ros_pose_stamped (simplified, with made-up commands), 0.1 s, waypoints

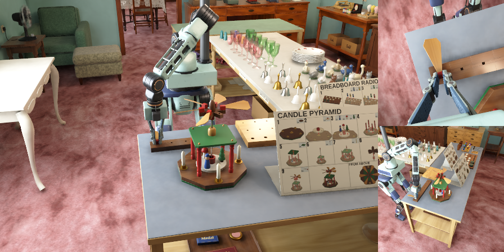R 467 -197 47, -12 0 -99, 0 100 0, 13. Base. Camera 1824 -276 794, -88 14 -45, 17 99 -2
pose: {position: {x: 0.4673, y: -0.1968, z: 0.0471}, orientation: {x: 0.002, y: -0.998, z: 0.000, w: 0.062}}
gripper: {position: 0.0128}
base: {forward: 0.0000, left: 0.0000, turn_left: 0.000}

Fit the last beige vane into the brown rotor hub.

pose: {position: {x: 0.4672, y: -0.1968, z: 0.0478}, orientation: {x: 0.007, y: -0.998, z: -0.015, w: 0.062}}
gripper: {position: 0.0060}
base: {forward: 0.0001, left: 0.0004, turn_left: 0.000}
